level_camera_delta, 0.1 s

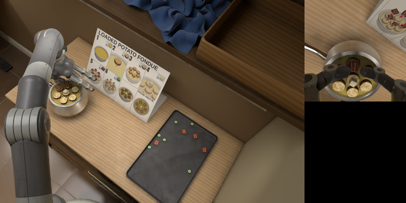R -323 1003 661, 4 100 -1, 99 -4 -9, 19, tips 0 -22 157, 30 121 160, 0 20 160, -30 122 160. Base. Camera 1923, 7 87 50, 100 -8 0

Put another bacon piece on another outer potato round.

R520472482500500500501t500500500i500503497m500499500r500503498 B500500500
